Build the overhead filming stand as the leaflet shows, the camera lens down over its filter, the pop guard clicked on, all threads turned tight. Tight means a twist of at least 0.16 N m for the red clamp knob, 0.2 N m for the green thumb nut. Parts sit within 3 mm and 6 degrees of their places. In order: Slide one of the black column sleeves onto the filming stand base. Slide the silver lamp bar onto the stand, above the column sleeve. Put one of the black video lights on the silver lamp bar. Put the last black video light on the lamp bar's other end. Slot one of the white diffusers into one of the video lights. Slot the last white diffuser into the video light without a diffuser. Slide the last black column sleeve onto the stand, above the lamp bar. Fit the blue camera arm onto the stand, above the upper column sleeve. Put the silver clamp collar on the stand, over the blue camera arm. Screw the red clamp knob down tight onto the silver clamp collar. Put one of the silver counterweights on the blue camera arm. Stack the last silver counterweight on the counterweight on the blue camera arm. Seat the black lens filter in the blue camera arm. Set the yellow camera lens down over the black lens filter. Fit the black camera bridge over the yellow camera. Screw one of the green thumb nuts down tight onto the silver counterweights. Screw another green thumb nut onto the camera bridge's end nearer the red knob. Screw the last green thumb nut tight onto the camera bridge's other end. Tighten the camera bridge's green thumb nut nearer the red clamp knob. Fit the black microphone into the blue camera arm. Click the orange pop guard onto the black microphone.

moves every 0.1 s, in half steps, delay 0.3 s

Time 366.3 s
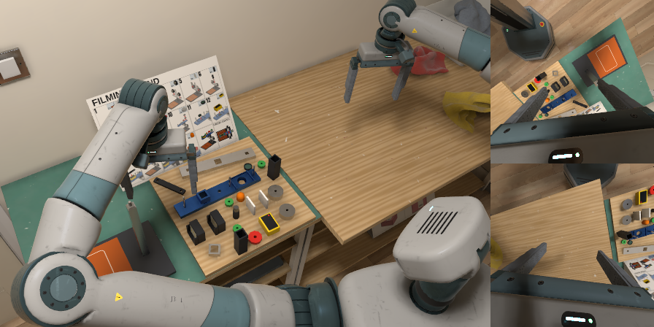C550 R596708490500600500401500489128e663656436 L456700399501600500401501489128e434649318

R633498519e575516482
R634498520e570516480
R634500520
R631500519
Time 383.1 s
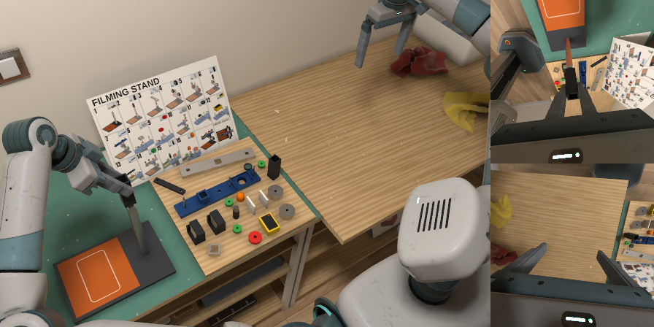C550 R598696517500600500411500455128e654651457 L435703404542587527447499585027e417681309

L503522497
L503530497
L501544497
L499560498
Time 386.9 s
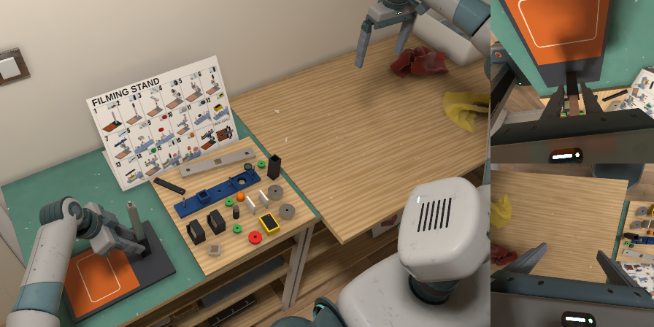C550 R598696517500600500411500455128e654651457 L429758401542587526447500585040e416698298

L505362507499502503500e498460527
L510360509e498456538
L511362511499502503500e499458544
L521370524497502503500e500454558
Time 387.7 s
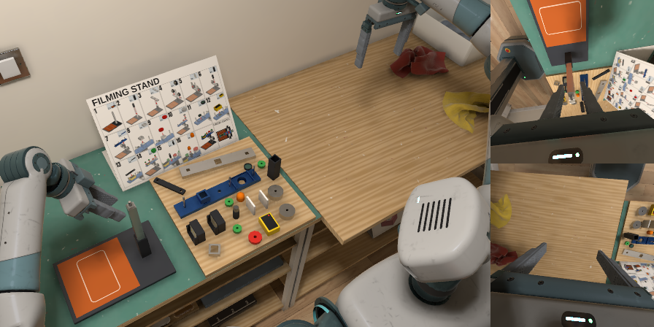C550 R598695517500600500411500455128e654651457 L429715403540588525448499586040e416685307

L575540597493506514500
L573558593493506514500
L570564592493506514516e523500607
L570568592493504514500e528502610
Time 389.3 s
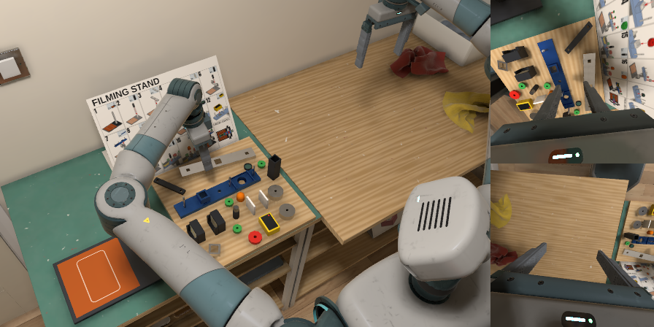C550 R598696517500600500411500455128e655651457 L476751467511599504460501591056e445686382

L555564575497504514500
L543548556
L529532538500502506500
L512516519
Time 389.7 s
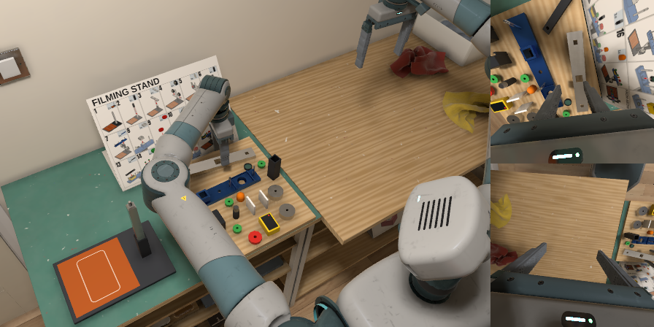C550 R598696518500600500411500455128e654651457 L487763482503600500462501593056e464692399

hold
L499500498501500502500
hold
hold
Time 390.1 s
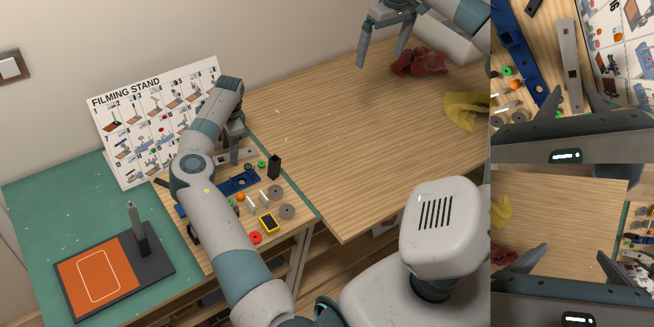C550 R598696517500600500411500455128e654651457 L491768488500600500463500593056e473695404

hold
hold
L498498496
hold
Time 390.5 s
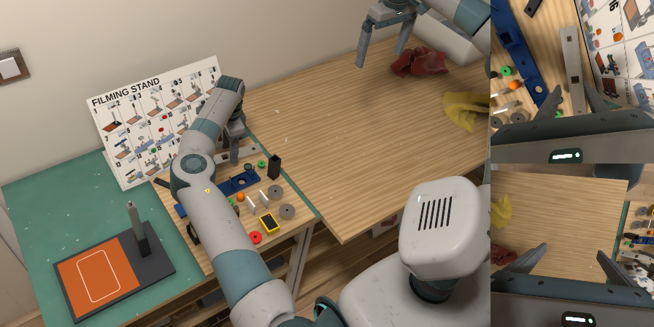C550 R598696517500600500410500455128e654651457 L491768487500600500463500593056e473695404

hold
L498498496
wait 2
L509494505
L521494515
L531494522502500499500
L531498522
L519500516
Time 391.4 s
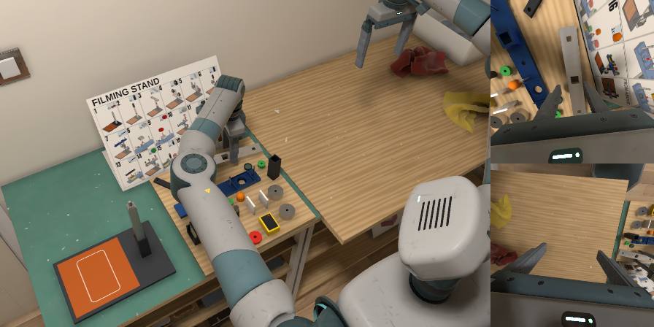C550 R598696517500600500411500455128e654651457 L492768489500600500463500593056e475695405

hold
L502498499
hold
hold
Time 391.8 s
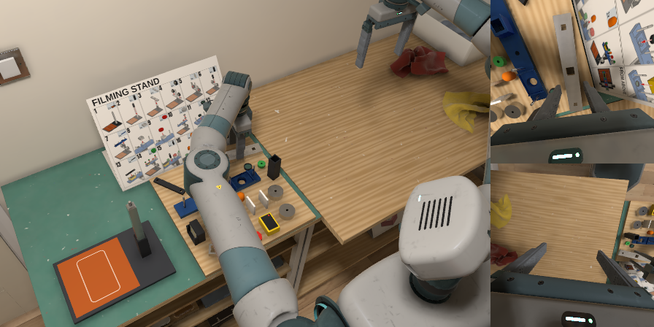C550 R598696518500600500410500455128e654651457 L497768492500600500463500593056e481696408

L500512496
L501526497
L500538496e513522505
L500536496e513516505
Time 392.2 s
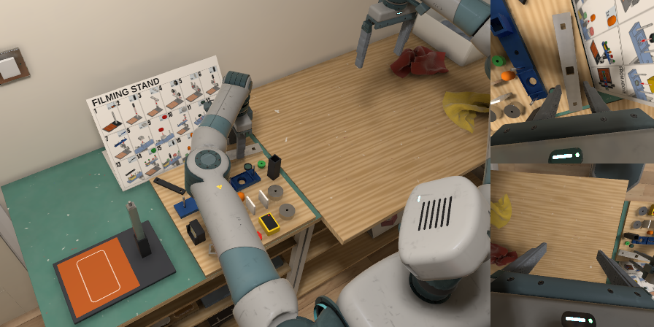C550 R598696517500600500411500455128e654651457 L497768492500600500463500593056e481696408

L500524496e514514507
hold
hold
hold
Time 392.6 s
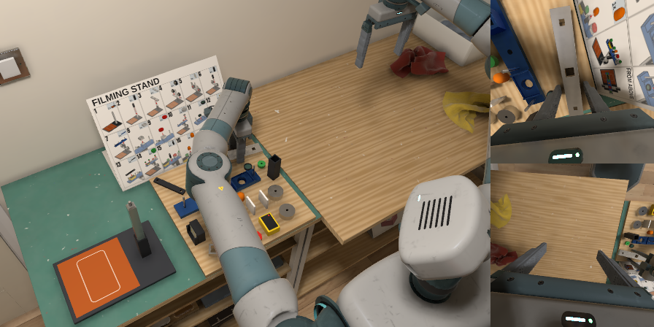C550 R598696517500600500410500455128e654651457 L497774492500600500463500593056e481698408

L498498496500500500460
L498498496500500500460
L498498496500500500461
hold
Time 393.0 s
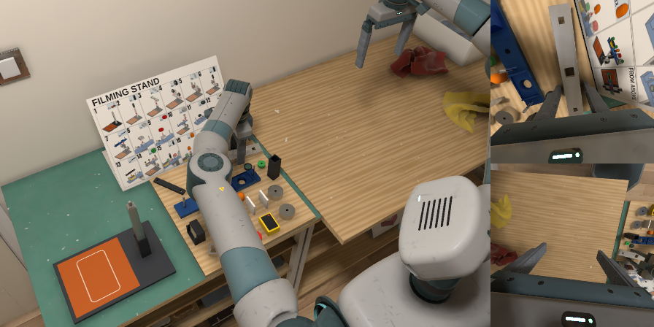C550 R598696517500600500411500455128e654651457 L497775492500600500463500593039e482699408

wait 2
L497484493
L493470488500496500500
L477444471500484500500
L462426451500472500500
L445414430500458500500
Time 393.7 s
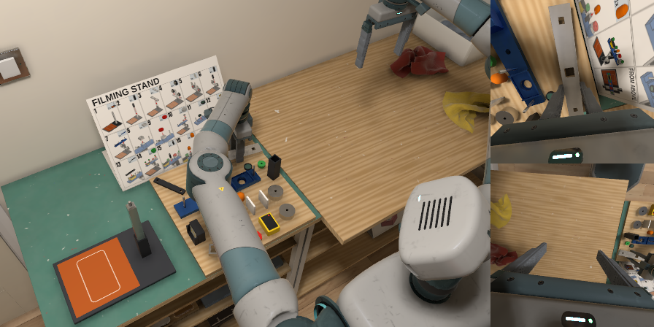C550 R598696518500600500411500455128e654651457 L496774492500600500463500593040e480698407

L433414415500450500500e400446435
L425414408500446500500e402442430
L422416407499446498500
L424418406497444499500
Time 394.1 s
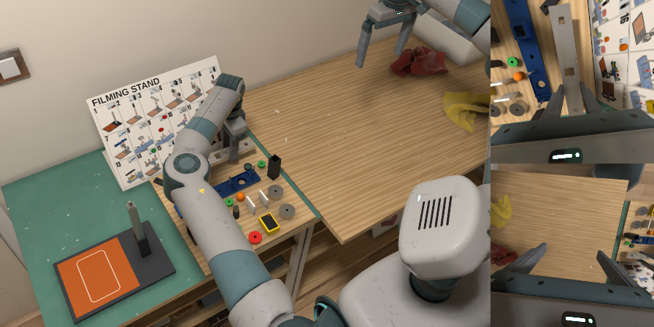C550 R598696517500600500411500455128e654651457 L488761482500600501443499582040e465690399

L424418404497444499500
L424420404497444499500e432454420
L424420404497444499500
L422422405498442501500
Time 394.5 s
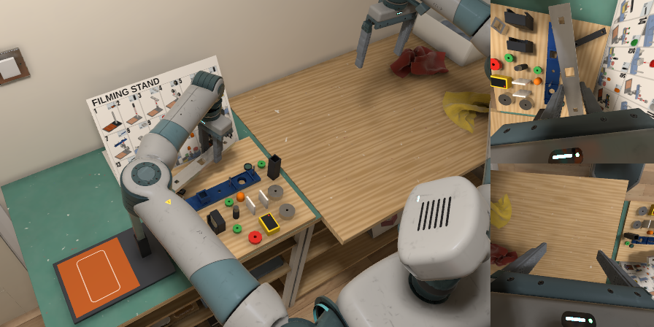C550 R598696517500600500410500455128e654651457 L475748467500600501419499559040e448681384

L424422404498442501500
L421422403498442501500
L423422402497442499500e457466412
L421424403497442499500e462468414
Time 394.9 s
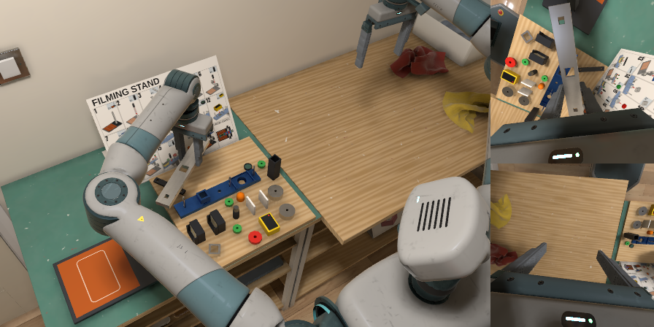C550 R598696517500600500411500455128e654651457 L461735451500600501404499528040e436673368

L421426403497442499500e467470414
L421426403497442499500e470474413
L421430403498442501500e475476413
L424446404498442501500e476486417
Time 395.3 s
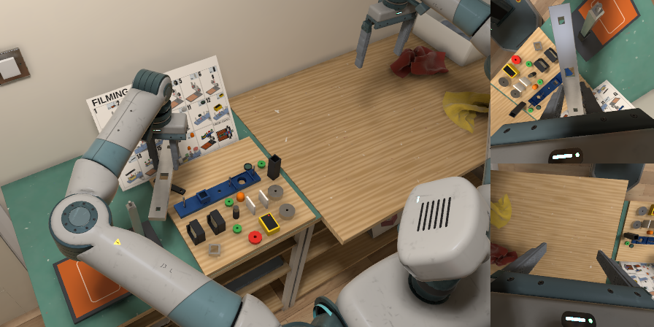C550 R598696517500600500411500455128e654651457 L448722435500600501400500494040e429668351

L428464411498446501500e479498422
L444484428499456498500e483504438
L462496449499470498500
L480500472497484499500
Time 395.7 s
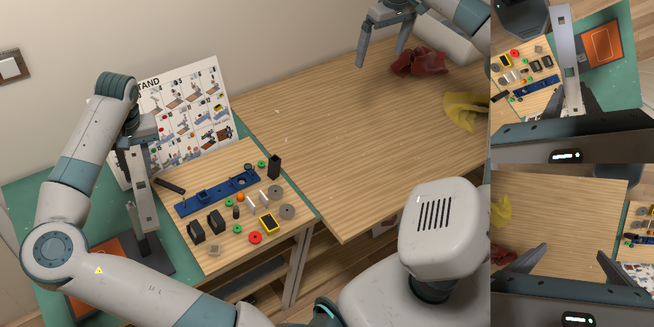C550 R598696517500600500411500455128e654651457 L434713419500600501408500460040e424665335

L493498488498492501500
hold
hold
hold
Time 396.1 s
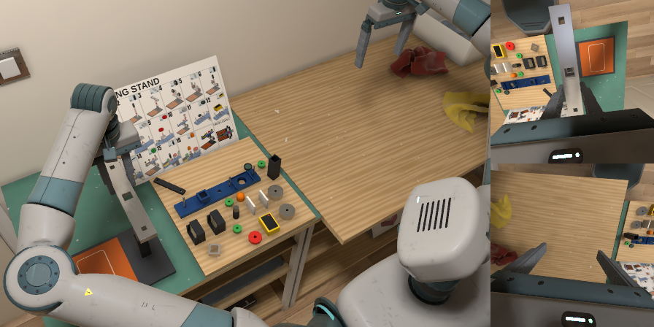C550 R598696517500600500410500455128e654651457 L428713412500600501415501448040e422666329

hold
hold
L504496498
L504496500
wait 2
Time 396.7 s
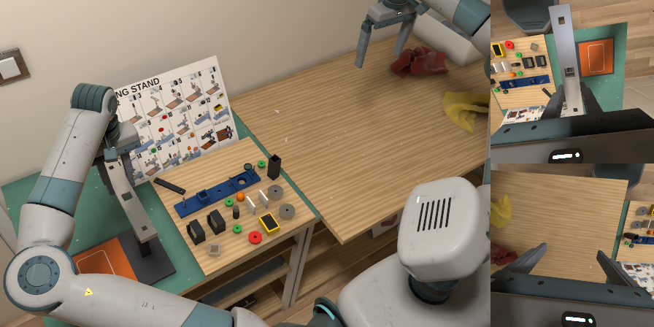C550 R598696517500600500411500455128e654651457 L428713412500600501415500447040e422666329

hold
L505502496497502499500
L505510496
L505514496
L503516497
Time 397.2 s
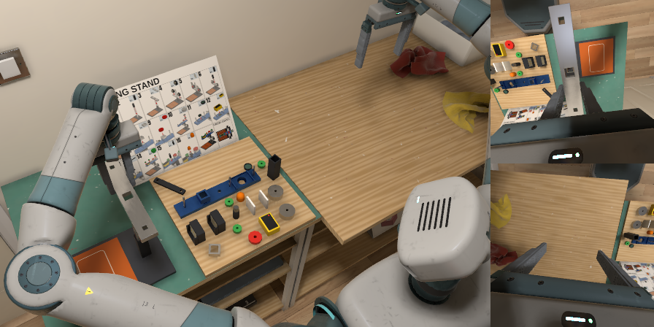C550 R598696517500600500411500455128e654651457 L429713412500600500415500448040e422666329

L503514497
L503514497
L501514497
L501516497
